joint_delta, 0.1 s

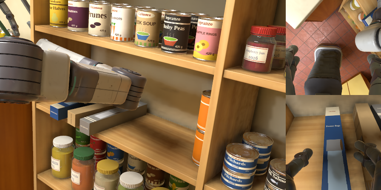R joints 79 45 -68 99 -161 98 -3, 706 -321 871, 57 -57 -59, -71 -70 0, 79, tips 0 -49 146, 12 48 147, -12 48 147. L joints 154 1 -115 79 144 -84 153, 562 -63 1122, 0 0 -100, 0 -100 0, 126, tips 0 75 145, 12 -74 147, -12 -74 147. Torso joints 168. Camera -490 -423 1279, 94 -12 -31, -10 -99 9

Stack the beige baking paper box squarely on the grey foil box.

R503505495509505503505499t500501500i500499500m500499500 L500500500500500499500500
